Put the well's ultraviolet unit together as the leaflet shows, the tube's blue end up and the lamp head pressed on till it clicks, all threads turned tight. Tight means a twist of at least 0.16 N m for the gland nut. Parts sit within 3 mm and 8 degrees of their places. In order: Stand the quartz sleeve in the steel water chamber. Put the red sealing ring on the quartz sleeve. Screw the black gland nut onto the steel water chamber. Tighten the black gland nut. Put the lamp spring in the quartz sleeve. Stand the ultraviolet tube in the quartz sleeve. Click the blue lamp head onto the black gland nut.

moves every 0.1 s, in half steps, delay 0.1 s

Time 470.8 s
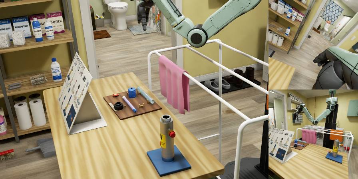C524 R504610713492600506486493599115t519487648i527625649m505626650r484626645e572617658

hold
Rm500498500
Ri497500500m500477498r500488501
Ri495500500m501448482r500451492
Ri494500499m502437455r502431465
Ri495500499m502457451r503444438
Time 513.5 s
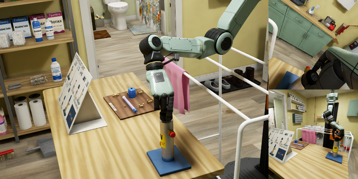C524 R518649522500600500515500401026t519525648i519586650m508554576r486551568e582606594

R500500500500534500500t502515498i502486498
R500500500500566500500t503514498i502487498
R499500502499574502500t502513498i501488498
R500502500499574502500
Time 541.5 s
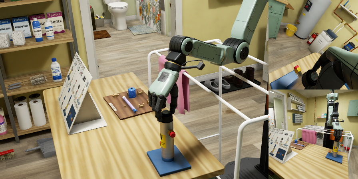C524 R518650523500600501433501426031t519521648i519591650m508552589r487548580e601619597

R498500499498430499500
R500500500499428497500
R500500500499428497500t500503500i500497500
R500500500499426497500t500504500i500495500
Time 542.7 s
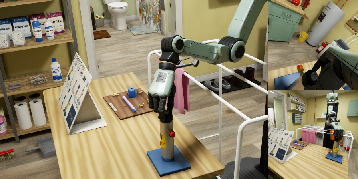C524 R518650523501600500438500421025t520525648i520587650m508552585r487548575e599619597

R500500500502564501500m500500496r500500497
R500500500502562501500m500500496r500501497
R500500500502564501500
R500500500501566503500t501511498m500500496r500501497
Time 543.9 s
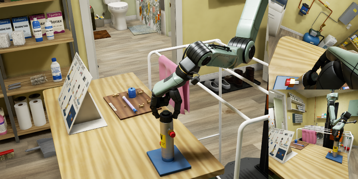C524 R518650523501600501401501512028t520523649i519588650m508553579r487550571e603614584

R500498500498428499500t500496500i500504500
R499500497498428499500
R499502497498428499500t500499500m500499503r500499502
R500498500498428499500m500499506r500499505
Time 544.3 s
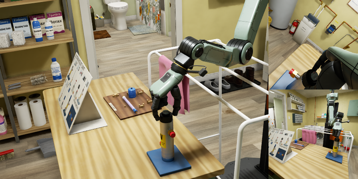C524 R518650523501600502409501459033t520520649i519592650m508552579r487550571e604619593

R499498502496430498500i500499500m500500507r500499506
R499498502496430498500m500501506r500499505
R500500500498430499500t500504500i500496500m500501505r500500504
R499498497498428499500t500505500i500494500
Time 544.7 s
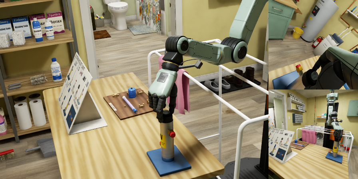C524 R518650523500600502443502418032t520521649i519591650m508552587r487548578e599618597

R498498499496440498500t500505500i501493500
R497496501496470498500t500504500i500499500
Rt500504499i501495499
Rt500508498i501490498m500500497r500500497
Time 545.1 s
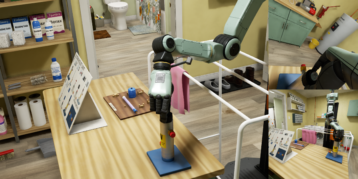C524 R518650523501600501474501404027t520524649i520588651m508552589r487549579e591614597

Rt500511498i502486497m500499496
Rm500500496r500500496
Rt500512498m500500496r500500497
R502496501m500500496r500500497
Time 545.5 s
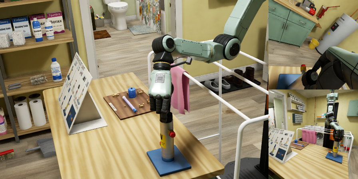C524 R518650523501600500473501404026t520525649i520587650m508552585r487549575e591614597

Rm500500496r500500497
Rm500500496r500500497
Rm500500496r500501497
Rm500500497r500501497
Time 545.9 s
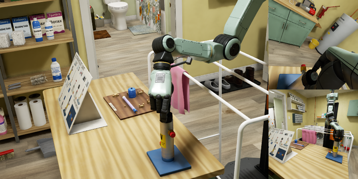C524 R518650523501600500473501404026t520525649i520587650m508552579r487549572e591614597

Rt501513497i502486497m500501498
R502496501499512502500t501521495i502479495r499501498
R502496501499526502500t501522495i503478494m500501499
R502496501499532502500i503478495r500502499
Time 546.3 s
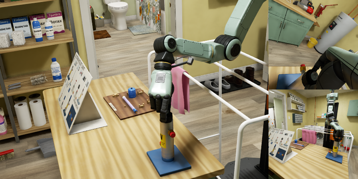C524 R518650523500600500467500406025t519525648i519586650m508553577r486550568e592615597

R500496500500534500500r500501499
R500496500500534500500
R499496502499532502500
R500496500499530502500
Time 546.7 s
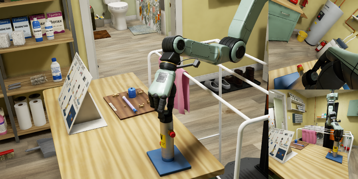C524 R518650523500600500444500417026t519525648i520586650m508554576r486552567e597618598

R500496500500528500500
R500496500500526500500t504522495
R500496500502524501500
R502496501502526501500
